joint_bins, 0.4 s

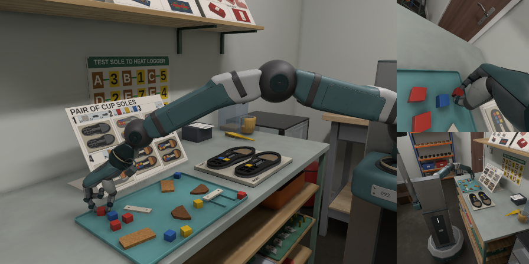R joints 54 66 51 25 -8, 521 -617 24, -6 -5 -100, 67 -74 0, 7, tips 15 31 124, 16 62 125, 6 44 70. Torso joints 630. Base. Camera 889 53 422, -73 -64 -25, -66 75 0

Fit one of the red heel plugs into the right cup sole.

130 109 145 130 128 0 128 128 128 128 128 128 128 128 125 128 128 128 128
